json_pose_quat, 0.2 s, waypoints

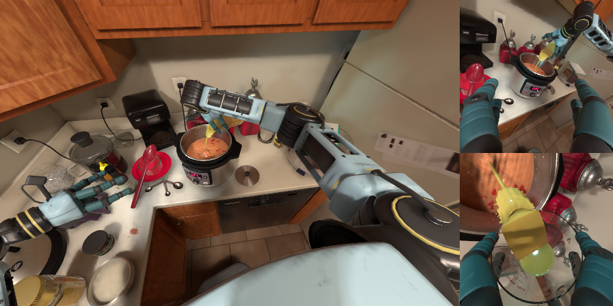R 647 -215 328, 44 -46 -77, 87 3 48, 112, tips 19 -65 130, 19 67 130, -19 63 131, -19 -62 132. L 459 173 349, 50 -81 -30, -70 -58 41, 112, tips 19 66 131, 19 -66 131, -19 -66 131, -19 66 131. Base. Head -25 49. Camera 126 -32 729, 59 -27 -76, -42 -91 0
{"right": {"position": [0.647, -0.215, 0.328], "rotation": [0.339, 0.697, 0.632, 0.009], "gripper": 0.112, "thumb": [0.019, -0.065, 0.130], "index": [0.019, 0.067, 0.130], "middle": [-0.019, 0.063, 0.131], "ring": [-0.019, -0.062, 0.132]}, "left": {"position": [0.459, 0.173, 0.349], "rotation": [0.394, 0.773, -0.228, 0.442], "gripper": 0.112, "thumb": [0.019, 0.066, 0.131], "index": [0.019, -0.066, 0.131], "middle": [-0.019, -0.066, 0.131], "ring": [-0.019, 0.066, 0.131]}, "base": [0.000, 0.000, 0.000], "head": [-0.433, 0.859]}

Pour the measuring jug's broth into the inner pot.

{"right": {"position": [0.646, -0.207, 0.326], "rotation": [0.381, 0.678, 0.629, -0.017], "gripper": 0.102, "thumb": [0.018, -0.046, 0.135], "index": [0.020, 0.036, 0.136], "middle": [-0.018, 0.028, 0.135], "ring": [-0.018, -0.026, 0.136]}}
